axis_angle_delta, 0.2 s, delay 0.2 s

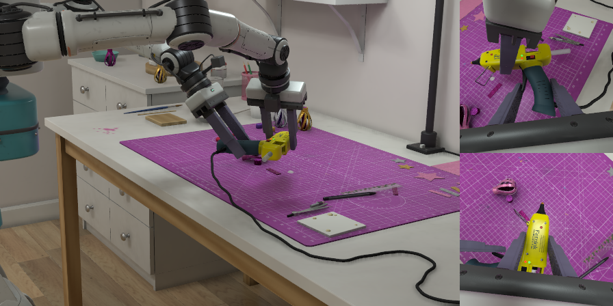R 699 -142 851, 33 27 -90, 63 -77 0, 45. L 604 -123 844, 41 -49 -77, -77 -64 0, 60. Camera -322 -1575 1310, 50 82 -27, 85 -52 1

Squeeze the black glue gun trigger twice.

right position: 0.0 0.1 0.1; rotation: 0.28 0.96 0.01 0.2; gripper: 2.6
left position: 0.4 0.3 0.0; rotation: 0.00 -0.01 -1.00 0.5; gripper: 8.8
